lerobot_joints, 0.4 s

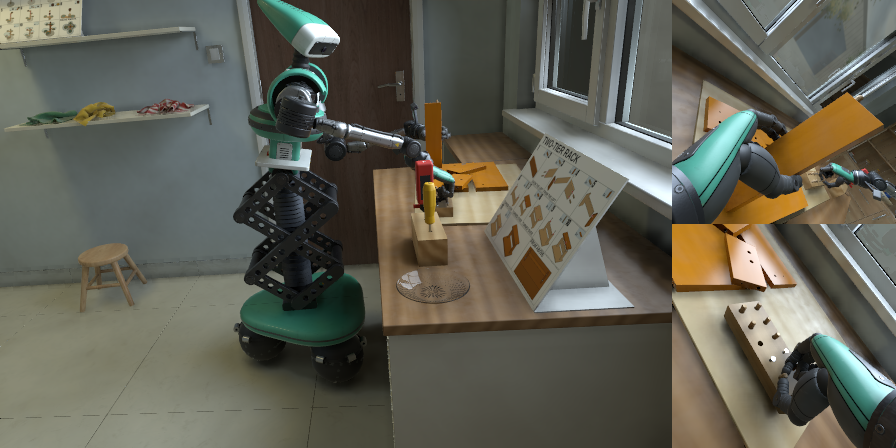R joints 78 93 -89 109 86 -32 -4, 471 -401 777, -1 0 -100, 94 34 -1, 0, tips 18 35 106, 19 55 107, 6 44 72, -10 40 63, -21 39 58. L joints 26 12 -3 89 96 -65 15, 551 58 892, -23 -97 -1, -97 23 0, 54, tips 15 -11 124, 24 -80 126, 6 -80 125, -10 -43 56, -22 -42 51. Torso joints 187. Base. Camera 184 -1836 1291, -2 93 -36, 100 -1 -9
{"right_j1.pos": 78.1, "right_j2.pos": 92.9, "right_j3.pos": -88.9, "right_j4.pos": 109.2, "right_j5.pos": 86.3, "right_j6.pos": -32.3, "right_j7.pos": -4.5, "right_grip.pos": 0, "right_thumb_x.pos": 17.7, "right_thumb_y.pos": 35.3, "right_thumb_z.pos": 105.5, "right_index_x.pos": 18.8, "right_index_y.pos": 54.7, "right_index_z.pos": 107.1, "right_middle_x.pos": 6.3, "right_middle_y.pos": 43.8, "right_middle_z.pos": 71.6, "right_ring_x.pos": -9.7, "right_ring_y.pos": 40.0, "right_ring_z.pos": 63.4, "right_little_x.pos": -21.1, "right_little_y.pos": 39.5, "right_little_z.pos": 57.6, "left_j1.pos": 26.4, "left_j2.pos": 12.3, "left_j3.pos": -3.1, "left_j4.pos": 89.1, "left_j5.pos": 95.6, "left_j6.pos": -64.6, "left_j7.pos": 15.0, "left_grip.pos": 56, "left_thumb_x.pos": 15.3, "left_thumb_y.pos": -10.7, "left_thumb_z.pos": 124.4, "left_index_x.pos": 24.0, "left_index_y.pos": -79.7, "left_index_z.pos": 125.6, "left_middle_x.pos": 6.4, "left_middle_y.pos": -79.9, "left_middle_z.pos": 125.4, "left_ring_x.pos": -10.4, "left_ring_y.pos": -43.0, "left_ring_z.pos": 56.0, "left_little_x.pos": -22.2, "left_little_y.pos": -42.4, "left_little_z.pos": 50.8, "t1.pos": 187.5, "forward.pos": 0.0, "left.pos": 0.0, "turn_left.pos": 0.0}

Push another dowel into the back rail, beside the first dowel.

{"right_j1.pos": 78.4, "right_j2.pos": 93.4, "right_j3.pos": -88.3, "right_j4.pos": 109.8, "right_j5.pos": 86.5, "right_j6.pos": -33.2, "right_j7.pos": -4.4, "right_grip.pos": 0, "right_thumb_x.pos": 18.2, "right_thumb_y.pos": 37.1, "right_thumb_z.pos": 104.7, "right_index_x.pos": 19.0, "right_index_y.pos": 53.1, "right_index_z.pos": 106.4, "right_middle_x.pos": 6.3, "right_middle_y.pos": 43.8, "right_middle_z.pos": 68.6, "right_ring_x.pos": -9.7, "right_ring_y.pos": 41.0, "right_ring_z.pos": 61.4, "right_little_x.pos": -21.2, "right_little_y.pos": 40.5, "right_little_z.pos": 54.8, "left_j1.pos": 26.3, "left_j2.pos": 12.4, "left_j3.pos": -3.1, "left_j4.pos": 89.2, "left_j5.pos": 95.6, "left_j6.pos": -64.6, "left_j7.pos": 15.1, "left_grip.pos": 41, "left_thumb_x.pos": 18.1, "left_thumb_y.pos": -41.8, "left_thumb_z.pos": 118.4, "left_index_x.pos": 22.9, "left_index_y.pos": -64.8, "left_index_z.pos": 123.5, "left_middle_x.pos": 5.5, "left_middle_y.pos": -65.0, "left_middle_z.pos": 121.4, "left_ring_x.pos": -10.7, "left_ring_y.pos": -42.5, "left_ring_z.pos": 55.9, "left_little_x.pos": -21.7, "left_little_y.pos": -41.9, "left_little_z.pos": 51.1, "t1.pos": 187.5, "forward.pos": 0.1, "left.pos": 0.0, "turn_left.pos": 0.0}
